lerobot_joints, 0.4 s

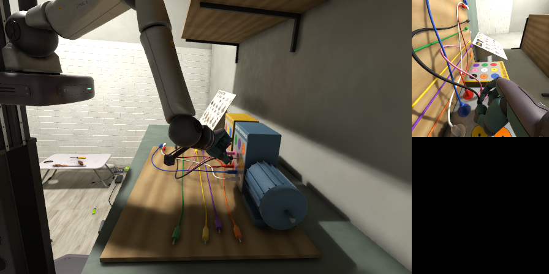R joints 13 72 -10 84 -80 -70 -25, 637 -4 911, 73 23 -65, -12 97 21, 0, tips 17 36 107, 19 57 109, 7 45 62, -10 44 55, -22 42 50. Torso joints 827. Base. Camera 557 -652 1154, 0 97 -26, 100 1 6
{"j1.pos": 13.0, "j2.pos": 72.2, "j3.pos": -9.6, "j4.pos": 83.9, "j5.pos": -80.5, "j6.pos": -70.1, "j7.pos": -25.2, "grip.pos": 0, "thumb_x.pos": 17.2, "thumb_y.pos": 35.7, "thumb_z.pos": 106.7, "index_x.pos": 19.1, "index_y.pos": 57.2, "index_z.pos": 109.4, "middle_x.pos": 6.5, "middle_y.pos": 45.1, "middle_z.pos": 62.5, "ring_x.pos": -9.9, "ring_y.pos": 43.6, "ring_z.pos": 55.5, "little_x.pos": -21.9, "little_y.pos": 41.9, "little_z.pos": 50.2, "t1.pos": 827.0, "forward.pos": 0.0, "left.pos": 0.0, "turn_left.pos": 0.0}

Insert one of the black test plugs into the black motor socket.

{"j1.pos": 12.8, "j2.pos": 72.7, "j3.pos": -9.5, "j4.pos": 82.1, "j5.pos": -80.5, "j6.pos": -69.8, "j7.pos": -24.2, "grip.pos": 0, "thumb_x.pos": 20.7, "thumb_y.pos": 54.2, "thumb_z.pos": 95.2, "index_x.pos": 22.6, "index_y.pos": 38.2, "index_z.pos": 95.9, "middle_x.pos": 6.5, "middle_y.pos": 45.3, "middle_z.pos": 62.1, "ring_x.pos": -10.1, "ring_y.pos": 43.0, "ring_z.pos": 55.2, "little_x.pos": -21.4, "little_y.pos": 41.7, "little_z.pos": 50.3, "t1.pos": 827.0, "forward.pos": 0.0, "left.pos": 0.0, "turn_left.pos": 0.0}
